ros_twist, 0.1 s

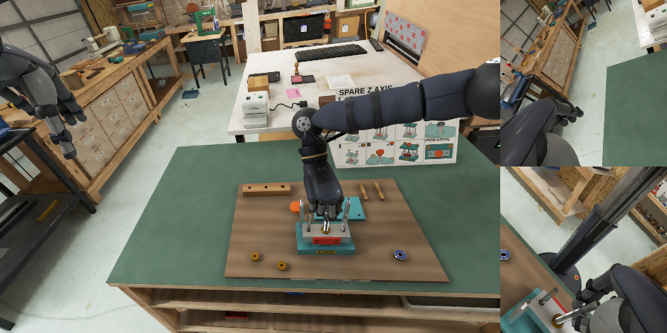R 460 -181 165, 1 -1 -100, -96 27 -1, 4, tips 14 37 125, 24 57 126, 6 55 125, -10 40 63, -21 40 57. L 584 223 496, 0 0 -100, -100 0 0, 96, tips 15 12 123, 21 -106 124, 4 -106 125, -13 -107 122, -28 -104 102. Base. Camera 188 97 646, 72 -26 -64, -44 -89 -13

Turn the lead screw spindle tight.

right_twist: {linear: {x: -0.003, y: 0.000, z: -0.004}, angular: {x: 0.01, y: -0.04, z: -1.89}}
right_gripper: {position: 0.000}
right_thumb: {thumb_x: 0.002, thumb_y: 0.014, thumb_z: -0.006}
right_index: {index_x: 0.001, index_y: -0.015, index_z: -0.003}
right_middle: {middle_x: 0.000, middle_y: 0.000, middle_z: 0.000}
right_ring: {ring_x: 0.000, ring_y: 0.000, ring_z: 0.000}
right_little: {little_x: 0.000, little_y: 0.000, little_z: 0.000}
left_twist: {linear: {x: 0.000, y: 0.000, z: 0.000}, angular: {x: 0.00, y: 0.00, z: 0.00}}
left_gripper: {position: 0.096}
left_thumb: {thumb_x: 0.000, thumb_y: 0.000, thumb_z: 0.000}
left_index: {index_x: 0.000, index_y: 0.000, index_z: 0.000}
left_middle: {middle_x: 0.000, middle_y: 0.000, middle_z: 0.000}
left_ring: {ring_x: 0.000, ring_y: 0.000, ring_z: 0.000}
left_little: {little_x: 0.000, little_y: 0.000, little_z: 0.000}
cmd_vel: {linear: {x: 0.000, y: 0.000}, angular: {z: 0.00}}
